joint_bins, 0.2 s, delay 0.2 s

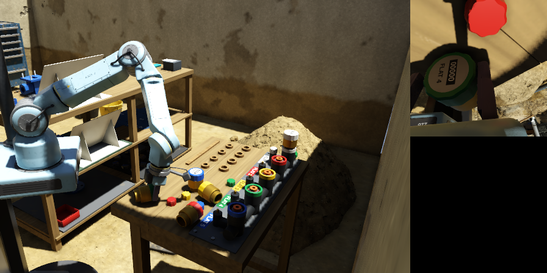R joints -3 59 -50 110 -115 -54 -66, 442 -256 31, -18 -3 -98, 11 -99 0, 71. Torso joints 583. Base. Camera 341 -1201 674, 25 88 -41, 97 -26 3

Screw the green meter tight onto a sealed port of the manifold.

128 129 128 127 127 126 130 173 128 128 128 128
